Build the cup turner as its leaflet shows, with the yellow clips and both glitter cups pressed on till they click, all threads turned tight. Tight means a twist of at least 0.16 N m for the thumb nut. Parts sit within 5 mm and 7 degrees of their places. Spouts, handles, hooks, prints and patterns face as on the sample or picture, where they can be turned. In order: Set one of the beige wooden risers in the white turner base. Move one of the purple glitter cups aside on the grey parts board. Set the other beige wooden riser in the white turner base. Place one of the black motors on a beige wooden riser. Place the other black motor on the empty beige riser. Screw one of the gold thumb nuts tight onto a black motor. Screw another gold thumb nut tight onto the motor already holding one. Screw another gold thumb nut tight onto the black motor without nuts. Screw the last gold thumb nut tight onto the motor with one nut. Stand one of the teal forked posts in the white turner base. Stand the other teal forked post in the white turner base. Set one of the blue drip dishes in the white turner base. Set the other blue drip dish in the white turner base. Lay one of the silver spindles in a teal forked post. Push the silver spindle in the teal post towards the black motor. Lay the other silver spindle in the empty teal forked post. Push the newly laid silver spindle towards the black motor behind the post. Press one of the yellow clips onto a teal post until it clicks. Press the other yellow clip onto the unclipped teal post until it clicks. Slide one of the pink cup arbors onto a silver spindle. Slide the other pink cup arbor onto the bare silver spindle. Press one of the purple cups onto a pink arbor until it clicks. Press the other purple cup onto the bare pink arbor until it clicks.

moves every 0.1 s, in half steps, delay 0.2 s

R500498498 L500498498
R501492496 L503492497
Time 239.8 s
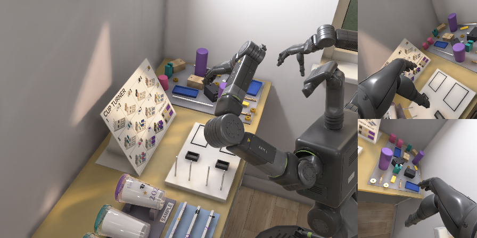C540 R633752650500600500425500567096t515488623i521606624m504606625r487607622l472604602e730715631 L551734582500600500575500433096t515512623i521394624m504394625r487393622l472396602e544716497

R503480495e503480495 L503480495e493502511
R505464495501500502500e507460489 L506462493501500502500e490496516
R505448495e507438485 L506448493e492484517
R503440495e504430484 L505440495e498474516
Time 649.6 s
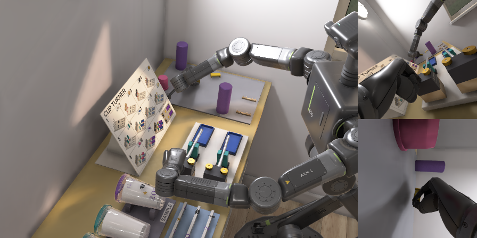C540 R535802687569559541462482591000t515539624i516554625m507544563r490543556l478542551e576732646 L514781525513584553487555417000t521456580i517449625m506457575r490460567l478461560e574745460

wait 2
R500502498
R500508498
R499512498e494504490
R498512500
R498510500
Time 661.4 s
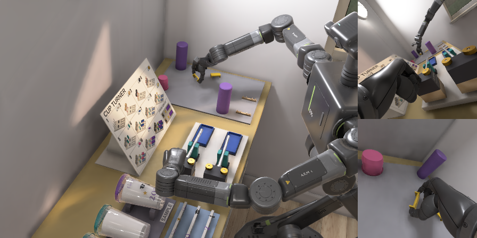C540 R536799694494600503452495588029t515515624i514574625m506545563r490543556l478542551e622719677 L514781525512584553487554417000t521456580i517449625m506457575r490460567l478461560e574746460

R491504496521496464500i501486497
R493504494521496464500
R491504494521494464500t501514498
R493504496521494464500
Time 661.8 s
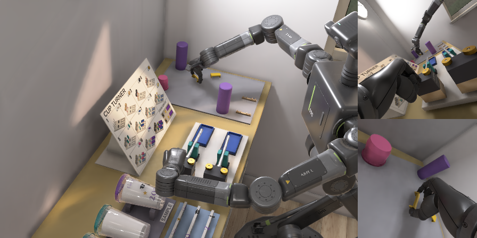C540 R535799694517597517448495585029t515515625i515574625m506545563r490543556l478542551e611719673 L514781525512584553487555417000t521456580i517449625m506457575r490460567l478461560e574745460

R491504496521494464500
R493504496521494464500i502487498
R493504494521494464500 Li499499500
R493506494523494464500e440512457
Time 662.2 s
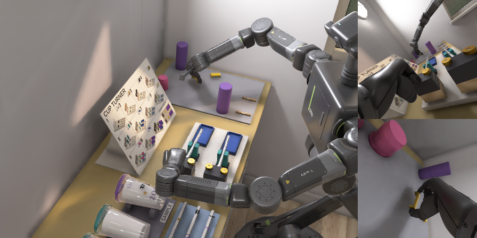C540 R535800694539587530443496582029t515515625i515574625m506545563r490543556l478542551e599720668 L514781525513584553487555417000t521456580i517449625m506457575r490460567l478461560e574745460

R495506495520496468500
R495504497516496475500
R497500497510498484500
hold
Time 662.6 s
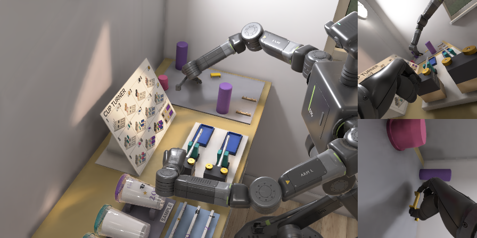C540 R534801694556571543440499580029t515515625i516574626m506545563r490543556l478542551e589723660 L514781525513584553487555417000t521456580i517449625m506457575r490460567l478461560e574745460

hold
hold
hold
R500500498
R499504498
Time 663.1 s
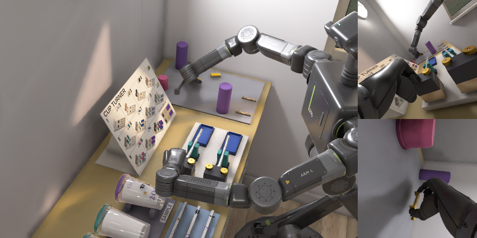C540 R534801694560565546439500579029t515515625i516574626m506545563r490543556l478542551e586724658 L514781525513584553487555417000t521456580i517449625m506457575r490460567l478461560e574745460

R499508498
R498512500
R500512500
R500512498
R499512498
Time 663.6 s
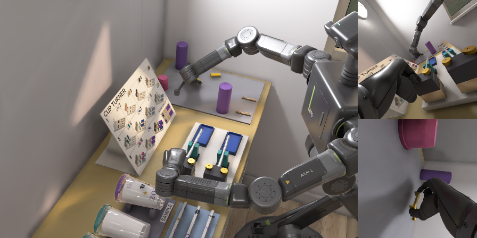C540 R534802694560565546439500579029t515515625i516574626m506545563r490543556l478542551e585725657 L514781525513584553487555417000t521456580i517449625m506457575r490460567l478461560e574745460

R499512498
R498512500
hold
hold
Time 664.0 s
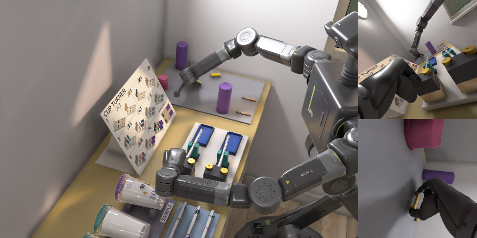C540 R534805694560565546439500579029t515515625i516574626m506545563r490543556l478542551e585726656 L514781525513584553487555417000t521456580i517449625m506457575r490460567l478461560e574745460

R500498498
hold
hold
hold
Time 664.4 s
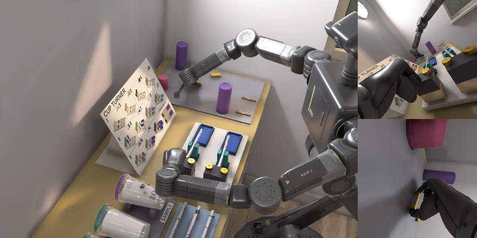C540 R534805694560565546439499579029t515516624i515574626m506545563r490543556l478542551e584727656 L514781524513584553487555417000t521456580i517449625m506457575r490460567l478461560e574746460

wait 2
Rt501507499i500493499
Rt499500500i500499500
Rt500499500i500501500
Rt500499500i500502500
Rt500498500i500502500
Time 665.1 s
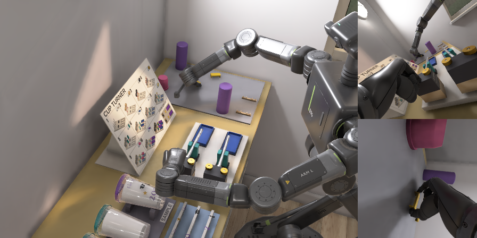C540 R534805693560565546439499579030t515515624i515575626m506545563r490543556l478542551e584727656 L514781525513584553487555417000t521456580i517449625m506457575r490460567l478461560e574746460

Rt500497500i500503500
Rt500492500i500509500m500499504r500499502l501498502
Rt500495500m500498507r500497504l500499503
Rm500498508r500498506l500498506
Rm500500506r500500504l500499505
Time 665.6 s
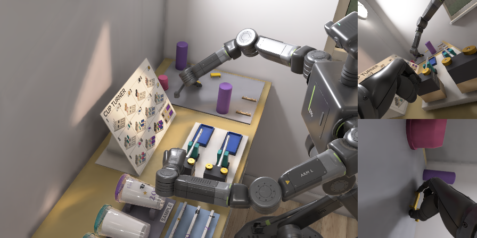C540 R534805694560565546439500579036t514511625i515580626m506545564r490542557l478541552e585727656 L514781525513584553487555417000t521456580i517449625m506457575r490460567l478461560e574745460

Rm500501504r500500503l500500503
Rm500501503r500500502l501500502 Li500499500
R497490497r500500502
R491472494r500500502
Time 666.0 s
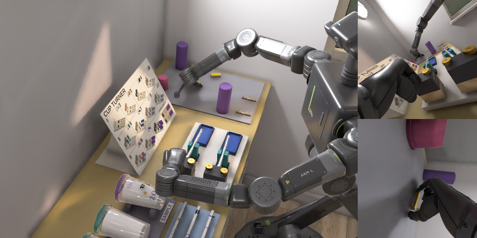C540 R534805694560565546439500579042t515507624i515586626m506543572r490541563l478539557e585727656 L514781525513584553487555417000t521456580i517449625m506457575r490460567l478461560e574745460

R490464491494500507500r500500502l500500501
R495470495486500517500
R502480500478498526500
R507486504475498529500
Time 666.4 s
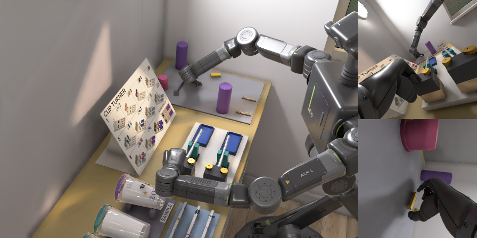C540 R533802693559566546439500579042t515507624i515586626m506544574r490540565l479539559e585725657 L514781525513584553487555417000t521456580i517449625m506457575r490460567l478461560e574745460

R507486504474498531500
R507488504474500533500
R505488503476500531500
R507488504476500531500
